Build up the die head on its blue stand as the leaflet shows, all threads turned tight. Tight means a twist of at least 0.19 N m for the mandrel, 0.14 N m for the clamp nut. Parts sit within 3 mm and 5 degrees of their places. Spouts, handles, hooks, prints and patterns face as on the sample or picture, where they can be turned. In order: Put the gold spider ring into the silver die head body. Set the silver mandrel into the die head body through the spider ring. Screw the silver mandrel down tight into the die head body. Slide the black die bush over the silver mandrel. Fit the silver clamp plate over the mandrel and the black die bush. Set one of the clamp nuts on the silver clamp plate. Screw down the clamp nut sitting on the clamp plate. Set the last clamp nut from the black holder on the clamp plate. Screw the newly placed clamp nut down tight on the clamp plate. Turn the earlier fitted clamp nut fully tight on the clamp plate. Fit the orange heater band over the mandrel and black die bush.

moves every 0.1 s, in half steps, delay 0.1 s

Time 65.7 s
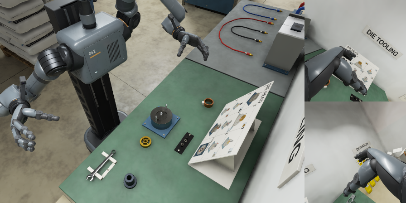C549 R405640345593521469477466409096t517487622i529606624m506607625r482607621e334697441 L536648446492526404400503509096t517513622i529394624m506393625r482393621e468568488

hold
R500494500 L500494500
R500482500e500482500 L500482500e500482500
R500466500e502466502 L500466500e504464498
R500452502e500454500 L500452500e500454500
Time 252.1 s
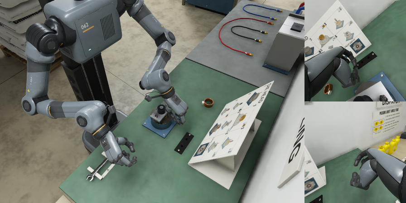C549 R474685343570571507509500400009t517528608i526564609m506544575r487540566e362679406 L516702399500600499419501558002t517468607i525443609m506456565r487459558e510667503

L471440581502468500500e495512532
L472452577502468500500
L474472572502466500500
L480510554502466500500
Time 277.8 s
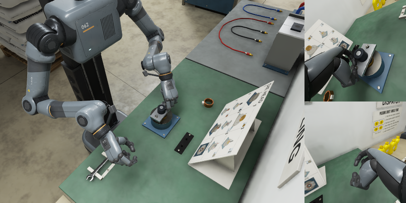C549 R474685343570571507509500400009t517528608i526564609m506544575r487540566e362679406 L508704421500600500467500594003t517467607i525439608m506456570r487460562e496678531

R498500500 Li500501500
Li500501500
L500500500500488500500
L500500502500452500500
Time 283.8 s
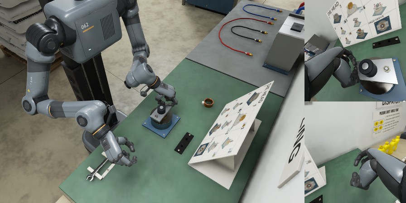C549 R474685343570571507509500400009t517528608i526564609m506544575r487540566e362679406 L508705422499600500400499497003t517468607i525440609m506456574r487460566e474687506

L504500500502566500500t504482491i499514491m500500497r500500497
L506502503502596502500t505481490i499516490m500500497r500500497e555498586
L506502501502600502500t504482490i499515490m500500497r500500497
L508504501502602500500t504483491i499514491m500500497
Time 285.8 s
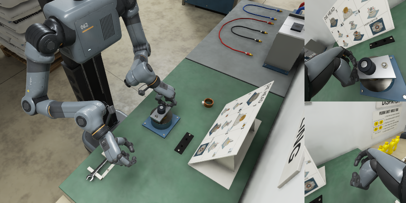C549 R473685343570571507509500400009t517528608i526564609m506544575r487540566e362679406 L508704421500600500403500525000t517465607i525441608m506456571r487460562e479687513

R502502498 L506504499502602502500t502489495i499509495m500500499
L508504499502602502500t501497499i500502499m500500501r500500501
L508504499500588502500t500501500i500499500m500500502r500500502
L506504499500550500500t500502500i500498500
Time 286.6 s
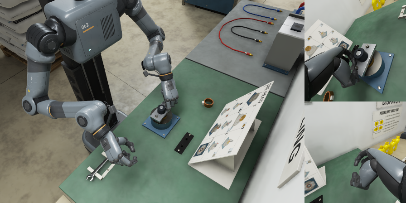C549 R474685342570571507509500400009t517528608i526564609m506544575r487540566e362679406 L508705421500600500467500594004t517468607i525439608m506456570r487460562e497678532

L500500500500452500500
L498500502498418500500
L496498502498402498500e434536443
L496498502500398498500
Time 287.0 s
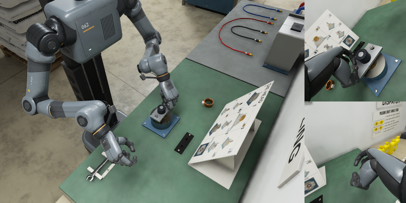C549 R474685343570571507509500400009t517528608i526564609m506544575r487540566e362679406 L509705421499600500432500573005t517468607i525439608m506456570r487460562e487684524

L496498500500398496500
L498498500500398496500i500503501m500500505r500500505e443512411
L498498500498400496500t501496499i500502500m500500504r500500504
L496498502500424498500t502488495i499508496m500500501r500500501
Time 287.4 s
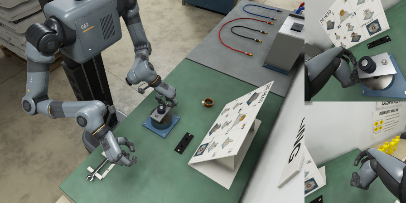C549 R474685343570571507509500400009t517528608i526564609m506544575r487540566e362679406 L508705422500600500400500506004t517469607i525440609m506457573r487460565e474687506

L498498500502496500500t503481491i499514491m500500497r500500497
L504500500502566500500t504480489i499516489e542502561
L506502503500596500500t503485493i499512493m500500497r500500497
R504500504 L508502503502602502500t503484492i499514492m500500497r500500497
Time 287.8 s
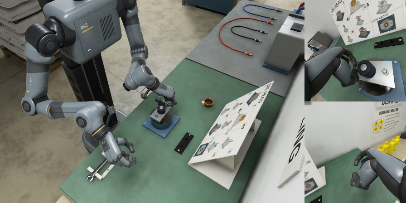C549 R473685342570571507509500400009t517528608i526564609m506544575r487540566e362679406 L508705421500600500401500516000t517465607i525441608m506457571r487460563e478687513

L508504501502602502500t503483491i499514491m500500497e563480583
L508504499502602500500t502489495i499510495m500500499e570470578
L508504499502602500500t501497499i500502499m500500501r500500501e574460564
L508504499500576502500t500501500i500499500m500500502r500500502
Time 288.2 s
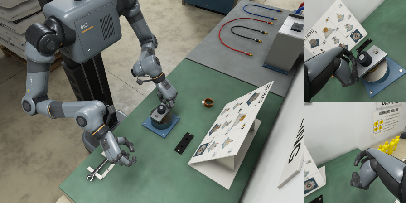C549 R473685343570571507509500400009t517528608i526564609m506544575r487540566e362679406 L508704421500600500432500573000t517465607i525441608m506456568r487460560e489683526

L508504501500502502500t500501500i500498500
R500500498 L504504500500434500500t499502500i500497500
L494500499498406498500t500501500
L492498499498398498500t500501500i500499500e435530429
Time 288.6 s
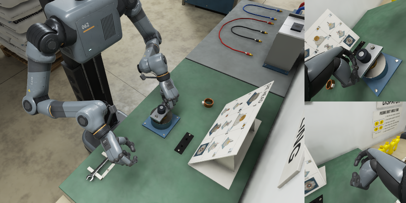C549 R474685343570571507509500400009t517528608i526564609m506544575r487540566e362679406 L509705421500600500431500573003t516467607i525439608m506456570r487460562e486684524

L496498500500398498500e442518417
L498498500500398498500t501500500i500503501m500500505r500500505
L498500500500398498500t501496499i500502500r500500504
L496500502500422496500t501495499i500502499m500500502r500500502
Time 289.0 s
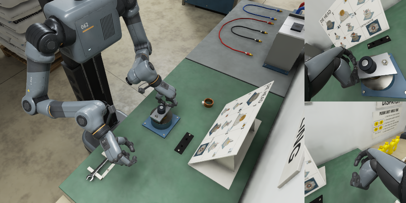C549 R474685343570571507509500400009t517528608i526564609m506544575r487540566e362679406 L508705422499600500401499516004t516468607i525439608m506457571r487460564e477687511

L498498500500498498500t501495499i500502499m500500499r500500499
L504500498502566500500m500500498r500500498e542504561
L506502503502596502500
L506502503502602502500t501497499m500500499
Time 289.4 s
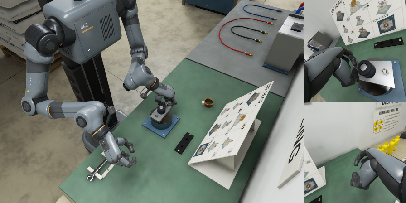C549 R473685342570571507509500400009t517528608i526564609m506544575r487540566e362679406 L508705421500600500401500516000t517466607i525441608m506457573r487460565e478687513

L506504501502602502500e565478587
L506504499502602502500t500498500i500501500
L506504497500602502500t500499500i500501500
L506504499500576502500t500501500i500499500
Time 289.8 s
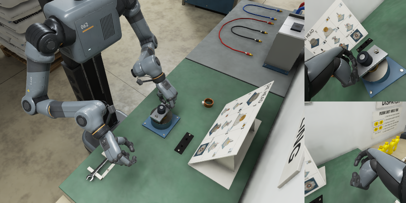C549 R473685343570571507509500400009t517528608i526564609m506544575r487540566e362679406 L508704421500600501439500579000t518466607i525441608m506457572r487460564e492681529

L504504500500504500500t500501500i500498500
L502504500498434500500t500502500i500498500
L494500499498404500500e434536443
L492498499498400498500
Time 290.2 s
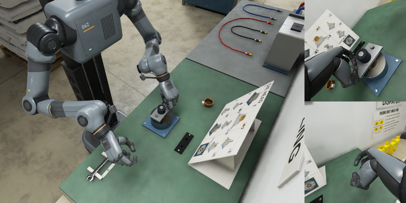C549 R474685343570571507509500400009t517528608i526564609m506544575r487540566e362679406 L509705421500600500438500578003t517468607i525440608m506457572r487460564e490682527

L496498500498398498500
L498498502500398498500t500499500i500503501m500500503r500500503e443512409
L498498502500398498500t500496499i500502500m500500502r500500502
L496498500500422498500t501488496i499508496m500500499r500500499
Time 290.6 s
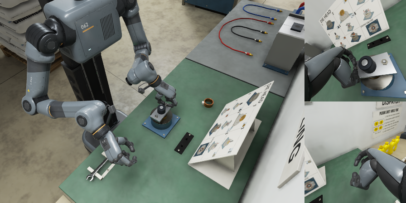C549 R474685343570571507509500400009t517528608i526564609m506544575r487540566e362679406 L508705422500600500400500506003t517468607i525441608m506457574r487460566e474687506

L498498498500498498500t502486494i499509494m500500497r500500497
L504500498502566500500t502488495i499509495m500500497r500500497e540502561
L506502501502596502500t503488495i499510494m500500497r500500497
L506502501502602502500t503487494i499511494m500500497r500500497
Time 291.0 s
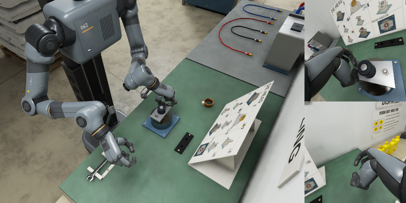C549 R473685343570571507509500400009t517528608i526564609m506544575r487540566e362679406 L508705421500600500401500516000t516465607i525442608m506457571r487460563e478687513

L506504499502602500500m500500497r500500497e563480585
L506504499502602500500t502491496i499508496m500500499r500500499
L508504499502600502500t501498499i500502499m500500501r500500501
L508504499500574502500t500501500i500499500m500500502r500500502
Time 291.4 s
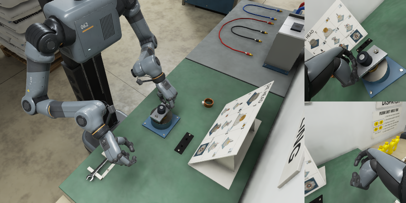C549 R473685343570571507509500400009t517528608i526564609m506544575r487540566e362679406 L508704421501600500439500579000t516465607i525442608m506457568r487460560e492681528

L506504501500502500500t500501500i500498500
L500504500500434500500t499502500i500497500
L494502499498404500500t500502500e436536443
L494498499498400498500
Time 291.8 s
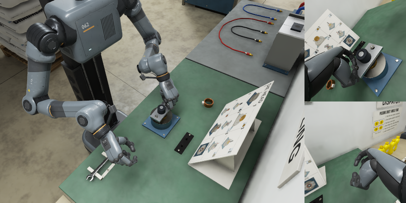C549 R474685343570571507509500400009t517528608i526564609m506544575r487540566e362679406 L509705421500600500438500579002t516467607i525440608m506457570r487460562e489682527

L496498502498398498500
L498498502498398498500t501499501i500503501m500500505r500500505e441510409
L498498500500398498500t502496500i500502500r500500504
L496498500500422498500t502494499i500503499m500500501r500500501
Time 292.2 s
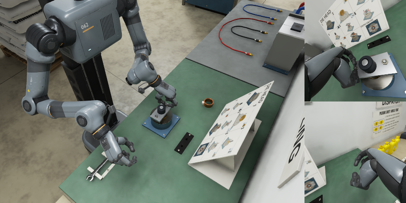C549 R474685343570571507509500400009t517528608i526564609m506544575r487540566e362679406 L508705422500600499401500516004t516468607i525439608m506457571r487460563e476687511

L498500498502496498500t501494498
L504502498502566500500m500500498e540502561
L506502503502596502500i500502499r500499499
L508502503502602502500t501497499m500500499
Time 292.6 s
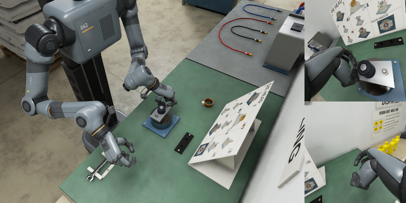C549 R473685342570571507509500400009t517528608i526564609m506544575r487540566e362679406 L507705421500600500400500507000t517465607i525441608m506457572r487460564e475687508

L508504501502602502500e565480585
L506504499500600502500t500498500i500501500e570470578
R502502498 L506504497500602502500t500499500i500500501
L506504499500576502500t500501500i500499500m500500501
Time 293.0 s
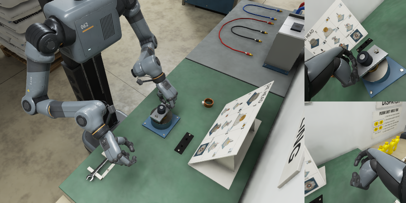C549 R473685343570571507509500400009t517528608i526564609m506544575r487540566e362679406 L508704421501600500439500579000t518466607i525442608m506457571r487459564e492681529

L504504498500502502500t500501500i500498500
L500502500500434500500t499502500i500498500
R496500498 L494500499498404498500t500501500
L492498501498398498500e433530428
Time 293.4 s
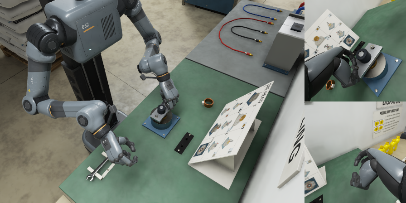C549 R474685343570571507509500400009t517528608i526564609m506544575r487540566e362679406 L509705421500600500438500579003t517468607i525440608m506457572r487459564e490682527

L496498502498398498500e440520419
L500498500498398498500t500500501i500503501m500500503r500501503
L498500500500398498500t500496499i500502499m500500502
L494500499500422498500i500502499m500499500r500500501
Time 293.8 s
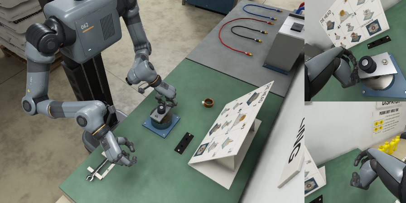C549 R474685343570571507509500400009t517528608i526564609m506544575r487540566e362679406 L508705422500600499400500507004t517469607i525441609m506457574r487460565e473687506

L498500498500496498500t501495499i500502499m500500498r500500498e502498496
L504500500502566500500m500500498e544502561
L506502503502596502500
L506502503502602502500t500497499m500500499
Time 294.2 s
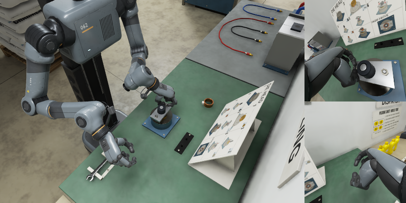C549 R473685342570571507509500400009t517528608i526564609m506544575r487540566e362679406 L508705421501600500400501507000t518466607i525442608m506456573r487460564e475687508

R502500500 L506504501502602502500t500496499m500500499r500499499
L506504499502602502500t500497499r500500499e568470578
L506504499502600502500t500499500i500501500m500500501r500501500
L506504499500588502500t500501500i500499500m500500501r500501501
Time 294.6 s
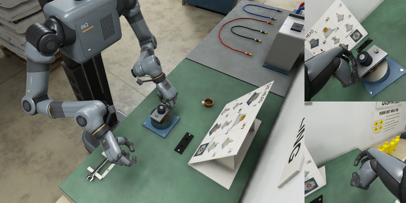C549 R473685343570571507509500400009t517528608i526564609m506544575r487540566e362679406 L508704421501600500432500573000t518466607i525442608m506456571r487459563e488683525

L504502498498552502500t500502500i500498500r500500501
Lt500502500i500498500
hold
Li500499500
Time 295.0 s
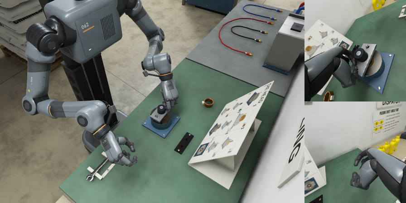C549 R474685343570571507509500400009t517528608i526564609m506544575r487540566e362679406 L508705421500600500467501594004t518468607i525440608m506456572r487460564e497678532

R498500500 L500500500
hold
R500500500 L500500500500472500500
L498500502500430500500
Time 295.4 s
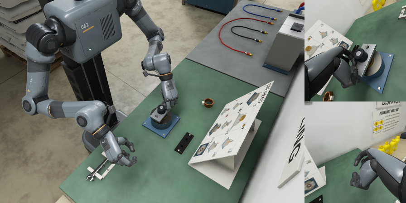C549 R474685343570571507509500400009t517528608i526564609m506544575r487540566e362679406 L508705421500600499467501594005t518469607i525439608m506456572r487460564e496678532

L496500502500406498500e435538449
L494498501500400498500
L496498502500400498500
L498500502498398498500t499499500i500500501m500500503r500500502e441516415
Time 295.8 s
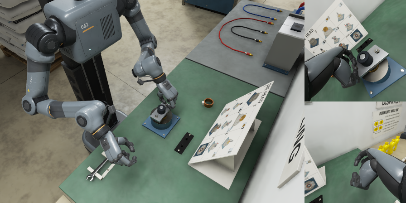C549 R473685343570571507509500400009t517528608i526564609m506544575r487540566e362679406 L508705421499600500414500551005t518469607i525439608m506456572r487460564e481686518

L498498502498398496500t500499500
L496498502500400496500t501493498i500505498m500499500r500499500
L496498500502458498500t502485494i499513493m500500497r500500497
L500500498502538500500t502483492i499514492r500500497e525500533
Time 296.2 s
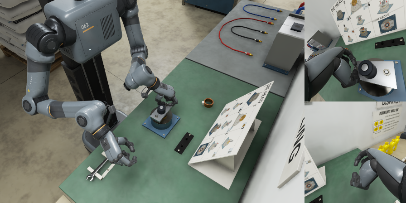C549 R473685343570571507509500400009t517528608i526564609m506544575r487540566e362679406 L507705422500600500401500484001t518466606i525441608m506456574r487459565e471687503

L506502501502586500500t502486493i499512493m500500497r500500497
L506502503502598502500t503485493i499514492m500500497r500500497
L506502501502600502500t503484492m500500497r500500497e561486585
R502502498 L508504501502600502500t503485493i499513492m500500497
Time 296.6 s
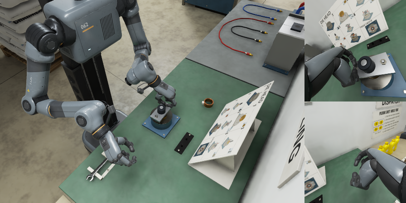C549 R473685343570571507509500400009t517528608i526564609m506544575r487540566e362679406 L508704421500600500406500535000t517465607i525441608m506456570r487460562e479686515

L508504501502600502500t501493497i499506497m500500499r500499500
R504500500 L508504499500598502500t500500499i500499500m500500502r500500502
L508504501500540500500t500501500
L506504503500460498500t500502500i500497500
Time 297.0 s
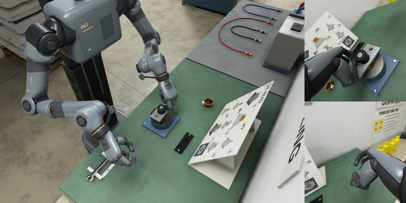C549 R474685343570571507509500400009t517528608i526564609m506544575r487540566e362679406 L508704421500600500458500591000t517465606i525441608m506456569r487459561e494680530

R498500498 L496502500500414500500e443534454
R494500497 L492498499498400498500t500502500
L496498500498400496500
L498500502498398498500t501500501i500500501m500500505r500500505
